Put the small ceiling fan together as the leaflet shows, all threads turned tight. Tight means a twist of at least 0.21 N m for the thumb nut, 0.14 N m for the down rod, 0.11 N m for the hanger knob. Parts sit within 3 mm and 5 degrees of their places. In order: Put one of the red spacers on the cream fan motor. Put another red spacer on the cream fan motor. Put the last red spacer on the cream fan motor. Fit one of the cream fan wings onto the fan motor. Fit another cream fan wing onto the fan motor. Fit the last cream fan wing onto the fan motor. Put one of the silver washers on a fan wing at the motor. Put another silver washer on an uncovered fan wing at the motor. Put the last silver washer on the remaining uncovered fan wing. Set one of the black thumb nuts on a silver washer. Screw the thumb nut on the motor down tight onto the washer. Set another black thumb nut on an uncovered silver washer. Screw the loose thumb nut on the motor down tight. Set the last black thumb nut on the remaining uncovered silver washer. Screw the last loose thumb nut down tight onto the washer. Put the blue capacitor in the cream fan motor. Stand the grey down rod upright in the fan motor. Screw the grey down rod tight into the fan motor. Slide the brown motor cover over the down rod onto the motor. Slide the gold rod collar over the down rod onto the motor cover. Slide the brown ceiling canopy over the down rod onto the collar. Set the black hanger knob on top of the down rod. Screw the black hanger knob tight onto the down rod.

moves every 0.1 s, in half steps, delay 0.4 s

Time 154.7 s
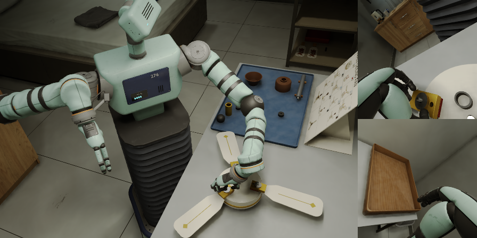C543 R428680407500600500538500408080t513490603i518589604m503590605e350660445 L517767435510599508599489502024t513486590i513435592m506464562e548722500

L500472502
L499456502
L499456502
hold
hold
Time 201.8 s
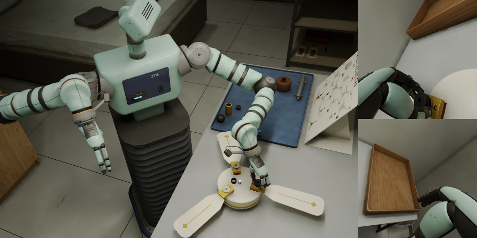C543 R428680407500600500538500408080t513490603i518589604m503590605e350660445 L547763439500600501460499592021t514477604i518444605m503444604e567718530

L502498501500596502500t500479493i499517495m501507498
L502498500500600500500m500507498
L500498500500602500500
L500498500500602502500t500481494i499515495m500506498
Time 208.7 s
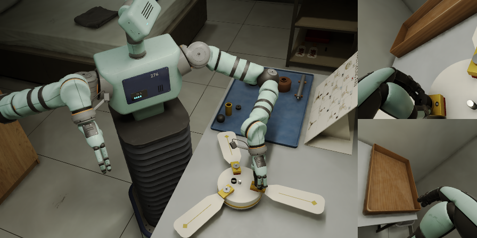C543 R428680407500600500538500408080t513490603i518589604m503590605e350660444 L547762439500600500478500598019t513477604i519445605m503445605e569714531

L502502501498548500500t500478492
L502502500498526500500
L500502500t500476491i498515495m500506498
Lt500475490i498516494
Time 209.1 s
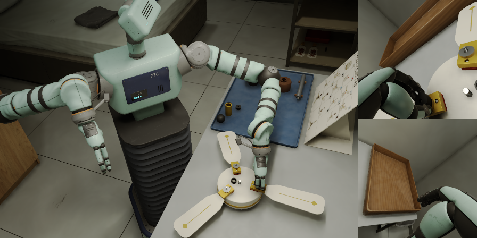C543 R428680407500600500538500408080t513490603i518589604m503590605e350660444 L547762439500600500511500599019t514477604i518445605m504445605e570712532

Li499517494
L502502500500508502500
L502502500502526501500t500474490
L500502500500532500500m501507498
L500502500498520500500
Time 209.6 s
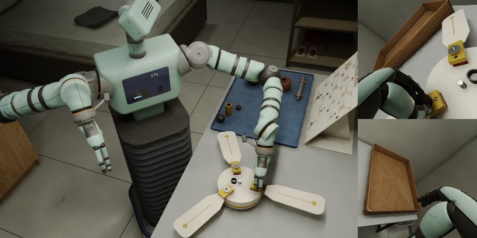C543 R428680407500600500538500408080t513490603i518589604m503590605e350660444 L547763439500600499522500598019t514477604i517445605m503445605e570712532

L500502500500508500500t499475491
hold
Lt499476492i498516495m500506498
L500502502500506500500t499477492i498515495
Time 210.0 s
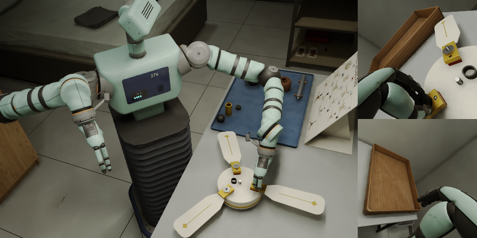C543 R428680407500600500538500408080t513490603i518589604m503590605e350660444 L547763439500600500537500593019t514477604i519445605m504445605e570712531

L500502502500518500500m500505498
L500504500500524500500t499478492i499514495
hold
Lt498479492
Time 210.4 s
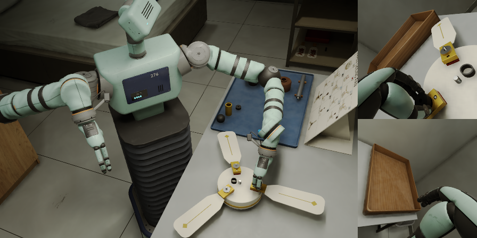C543 R428680407500600500538500408080t513490603i518589604m503590605e350660444 L547763439500600500539500592019t514477605i518445605m504445605e570712531

Lt498478492
Lt498476491i500515495
L502502501500506502500t499474490i500516494m500506498
L502502501500520502500
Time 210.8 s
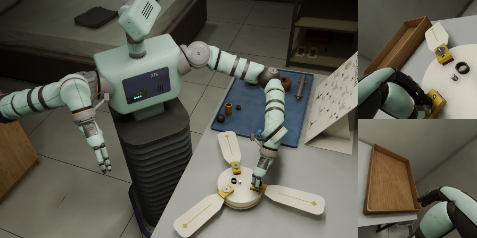C543 R428680407500600500538500408080t513490603i518589604m503590605e350660444 L547763439500600500549500587019t514477604i517445605m504445605e569712530

L500502500500524500500i498517494
L500502500500514500500i498516494
hold
hold
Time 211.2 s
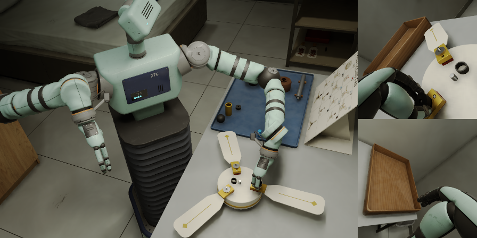C543 R428680407500600500538500408080t513490603i518589604m503590605e350660444 L547763439500600500552500585019t513477604i519445605m503445605e569713529

L502504500498514500500
L502504500498526500500
L500502500500520500500
hold
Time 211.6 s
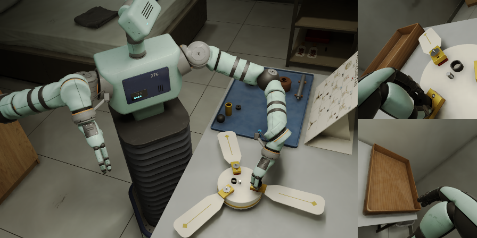C543 R428680407500600500538500408080t513490603i518589604m503590605e350660444 L547763439500600500560500580019t513477604i518445605m503445605e568713528

hold
hold
L502504500500514500500t498475491
L502504500500526500500
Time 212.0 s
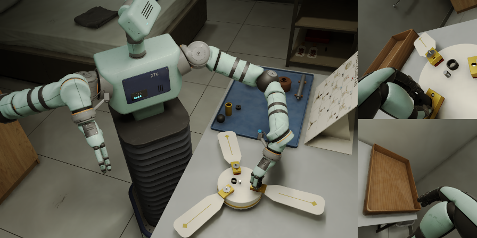C543 R428680407500600500538500408080t513490603i518589604m503590605e350660444 L547763439500600500569500572019t514477604i518445605m503445605e568714526

L500504500500520500500
hold
hold
hold
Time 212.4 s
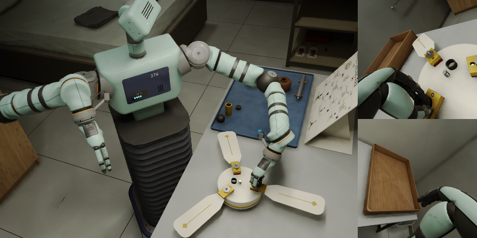C543 R428680407500600500538500408080t513490603i518589604m503590605e350660444 L547763439500600500574500568019t513477604i518445605m503445605e567714524

L502504500500520500500
L502504500500538500500
L500504500500528502500t497476491m501506498
hold
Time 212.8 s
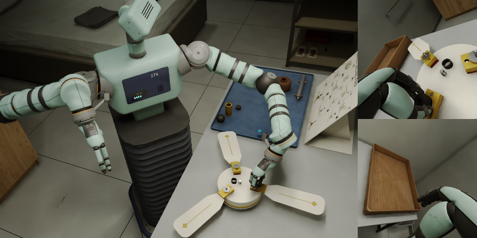C543 R428680407500600500538500408080t513490603i518589604m503590605e350660444 L547763439500600500577500563019t513477604i518445605m503445605e567714524

hold
hold
L500504500498520500500
L500504500498536500500
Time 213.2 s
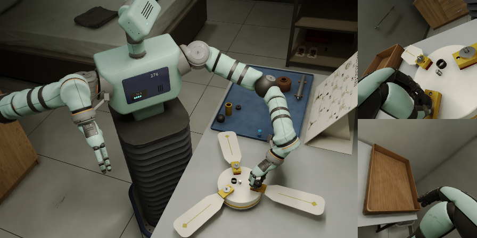C543 R428680407500600500538500408080t513490603i518589604m503590605e350660444 L547763439500600501587500549019t513477604i517445605m504445605e565714520

L500504500500528500500
hold
hold
hold
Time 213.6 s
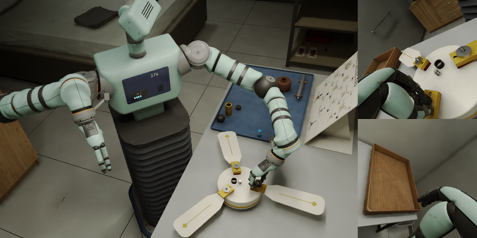C543 R428680407500600500538500408080t513490603i518589604m503590605e350660444 L547763439500600500593500537019t513477604i517445605m504445605e564715517

L500504500500516500500
L500504500500526500500
L500504500500520500500
hold
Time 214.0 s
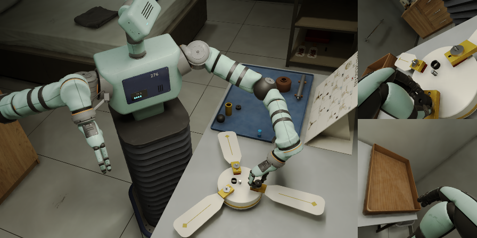C543 R428680407500600500538500408080t513490603i518589604m503590605e350660444 L547763439500600500594500533019t513477604i517445605m504445605e563714515

hold
L500504500499514502500t496476491
L500504500499526502500
L500504500500520500500
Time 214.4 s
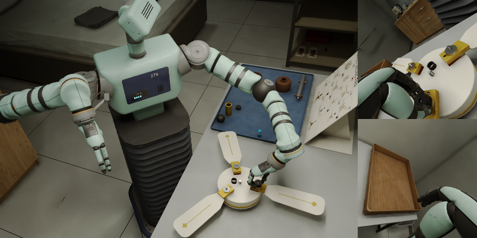C543 R428680407500600500538500408080t513490603i518589604m503590605e350660444 L547763439501600500598499521019t514477604i517445605m504445605e561714512

hold
hold
hold
L500504500500490500500t497487497i500509498m500503499
